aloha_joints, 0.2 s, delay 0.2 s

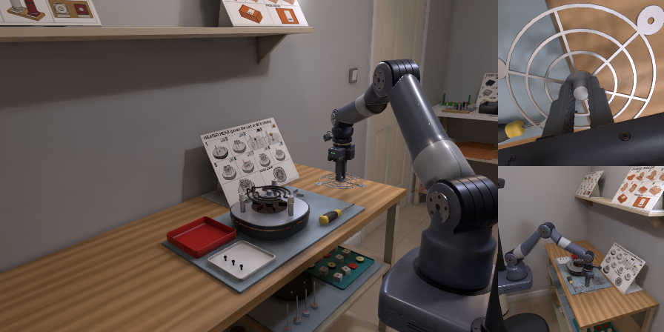R joints 34 53 59 0 67 -33, 537 -323 96, 1 0 -100, -2 -100 0, 17. Torso joints 539. Base. Camera -108 803 571, 67 -67 -31, -72 -69 -5
[0.597, 0.931, 1.031, 0.006, 1.171, -0.580, 0.15, 0.539, 0.000, 0.000, 0.000]

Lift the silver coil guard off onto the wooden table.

[0.715, 1.074, 0.886, 0.000, 1.169, -0.695, 0.00, 0.539, 0.000, 0.000, 0.000]
